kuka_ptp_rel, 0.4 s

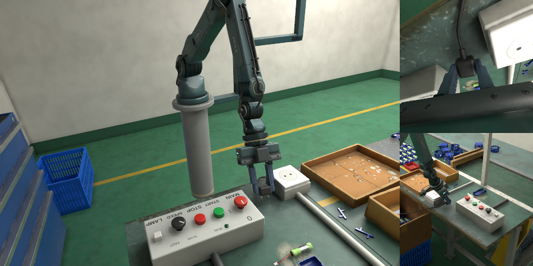R joints -9 48 120 9 -14 21, 483 29 41, 46 -9 -89, 21 98 1, 33. Camera 941 -285 490, -86 27 -44, 35 93 -9

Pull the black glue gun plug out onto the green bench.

PTP_REL {A1 -0.30, A2 1.95, A3 -0.97, A4 1.57, A5 -3.72, A6 1.16}
GRIP(29.6)
